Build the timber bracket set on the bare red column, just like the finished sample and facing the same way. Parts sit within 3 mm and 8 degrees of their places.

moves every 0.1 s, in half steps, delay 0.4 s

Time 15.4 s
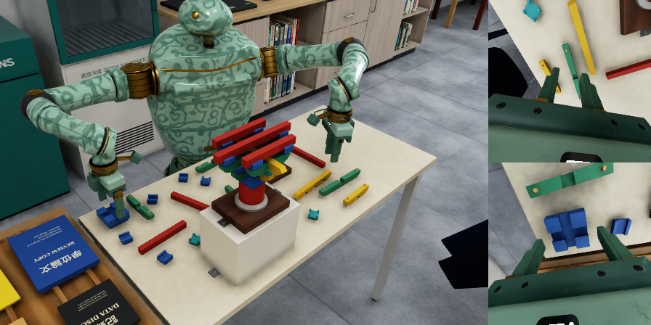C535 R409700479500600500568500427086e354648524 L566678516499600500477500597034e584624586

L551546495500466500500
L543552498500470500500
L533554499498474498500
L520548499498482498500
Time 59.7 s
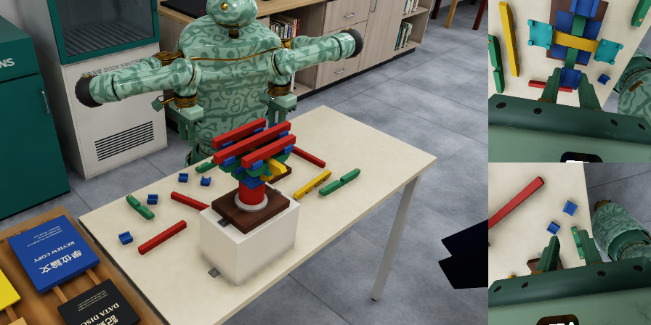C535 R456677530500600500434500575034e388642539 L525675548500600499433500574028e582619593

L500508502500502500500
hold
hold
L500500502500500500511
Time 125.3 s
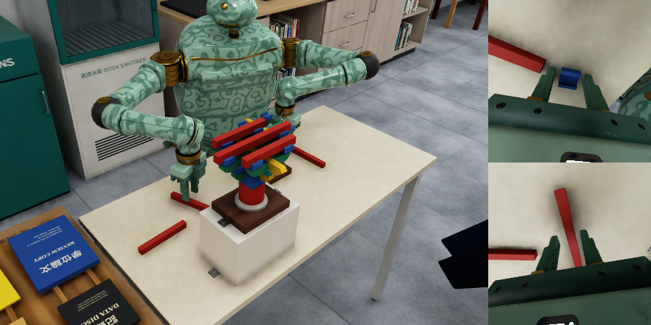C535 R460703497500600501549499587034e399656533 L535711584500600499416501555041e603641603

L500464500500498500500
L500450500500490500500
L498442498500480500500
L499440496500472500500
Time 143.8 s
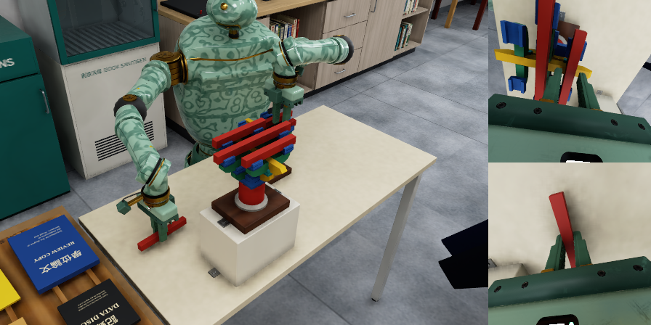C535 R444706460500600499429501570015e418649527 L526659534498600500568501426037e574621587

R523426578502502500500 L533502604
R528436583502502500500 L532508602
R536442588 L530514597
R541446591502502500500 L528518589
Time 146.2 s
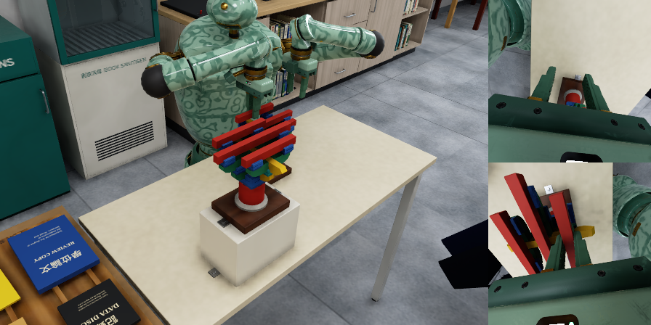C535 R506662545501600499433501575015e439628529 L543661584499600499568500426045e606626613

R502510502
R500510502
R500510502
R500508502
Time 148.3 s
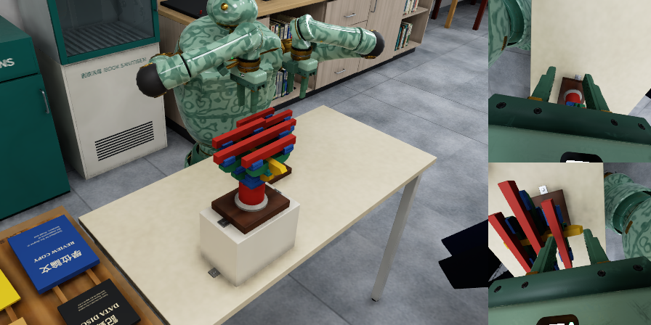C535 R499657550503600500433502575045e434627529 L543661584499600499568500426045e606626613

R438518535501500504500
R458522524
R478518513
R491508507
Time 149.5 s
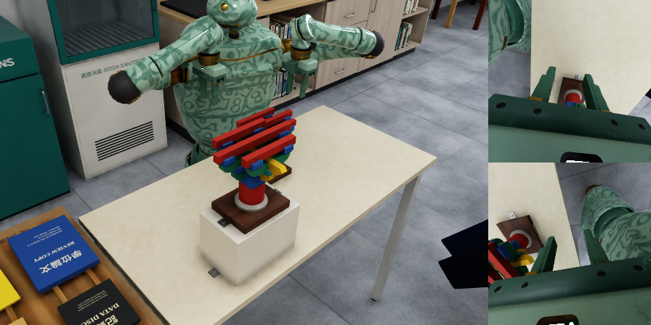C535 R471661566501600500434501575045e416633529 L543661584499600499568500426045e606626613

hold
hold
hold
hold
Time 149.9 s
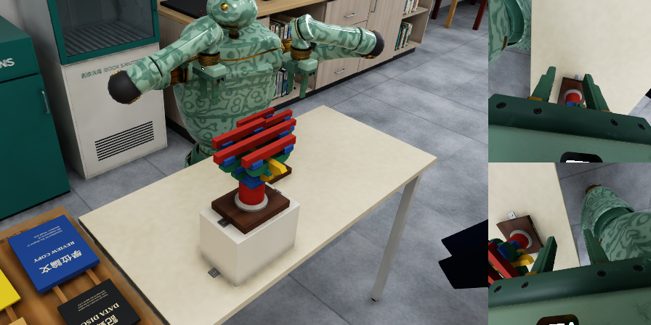C535 R471661566501600500434501575045e416633529 L543661584499600499568500426045e606626613

done
